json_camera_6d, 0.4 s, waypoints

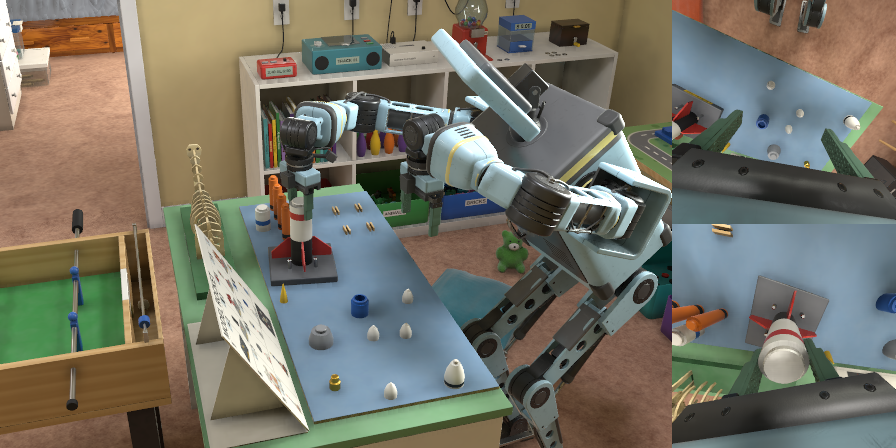R -89 -35 1963, 0 87 49, 61 39 -69, 54. L 186 -12 1746, 0 88 48, 42 44 -79, 110. Base. Camera 1096, 0 -88 -48
{"right": {"position": [-0.089, -0.035, 1.963], "rotation": [0.795, -0.294, 0.531, 0.607, 0.386, -0.695], "gripper": 0.054}, "left": {"position": [0.186, -0.012, 1.746], "rotation": [0.906, -0.205, 0.371, 0.423, 0.438, -0.793], "gripper": 0.110}, "base": [0.000, 0.000, 0.000]}

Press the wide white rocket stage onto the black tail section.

{"right": {"position": [-0.089, -0.018, 1.973], "rotation": [0.798, -0.298, 0.524, 0.603, 0.381, -0.701], "gripper": 0.044}, "left": {"position": [0.185, -0.011, 1.746], "rotation": [0.906, -0.206, 0.370, 0.423, 0.438, -0.793], "gripper": 0.110}, "base": [0.001, 0.000, 0.000]}
